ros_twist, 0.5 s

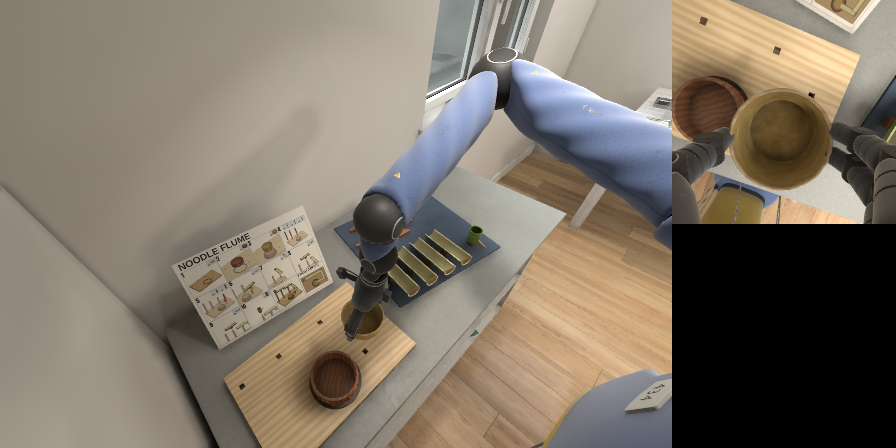R 582 2 954, 12 3 -99, 34 -94 1, 103, tips 0 -67 176, 15 58 178, -15 58 178. Base. Camera 279 275 1678, 59 -41 -69, -62 -78 -7

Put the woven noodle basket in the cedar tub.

twist: {linear: {x: -0.063, y: 0.244, z: -0.046}, angular: {x: 0.01, y: 0.00, z: 0.26}}
gripper: {position: 0.088}
thumb: {thumb_x: 0.000, thumb_y: 0.000, thumb_z: 0.000}
index: {index_x: 0.000, index_y: 0.000, index_z: 0.000}
middle: {middle_x: 0.000, middle_y: 0.000, middle_z: 0.000}
cmd_vel: {linear: {x: 0.000, y: 0.000}, angular: {z: -0.002}}
